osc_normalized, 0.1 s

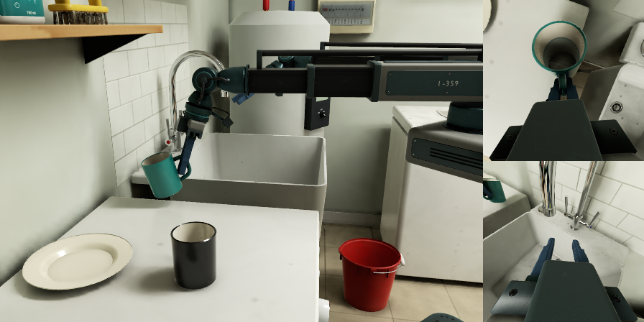R 807 352 1042, 19 82 -54, 97 -22 1, 36. L 503 736 943, 12 28 -95, 93 -36 1, 11. Camera -421 1181 1297, 78 -54 -31, -57 -82 -1

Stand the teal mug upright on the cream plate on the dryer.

[0.000, 0.000, 0.000, 0.000, 0.000, 0.000, 0.10, -0.064, 0.118, -0.001, -0.001, 0.008, 0.097, 1.00]
